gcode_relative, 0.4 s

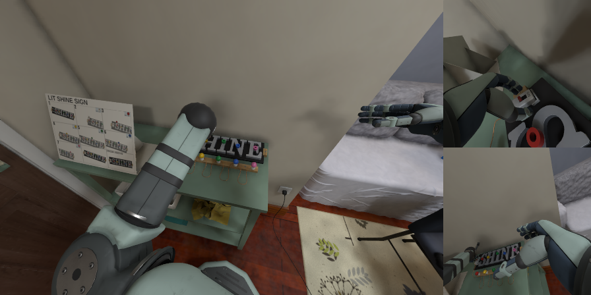R 487 -125 385, -1 95 -31, 96 -8 -26, 81, tips 13 -10 103, 18 89 104, 3 90 105, -11 90 102. L 566 480 39, 10 14 -98, 26 -96 -12, 40, tips 13 -13 104, 20 -65 106, 5 -66 106, -8 -34 55. Base. Camera 127 35 558, 62 31 -72, 44 -90 0

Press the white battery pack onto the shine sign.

T1 G91 G1 X-0.3 Y0.0 Z0.1
T2 G91 G1 X-2.2 Y0.1 Z1.4 A-3.1 B-3.7 C-0.3 S37.1
T2 M100 (thumb) 0.2 -1.0 -0.2
T2 M100 (middle) 0.0 1.7 0.5
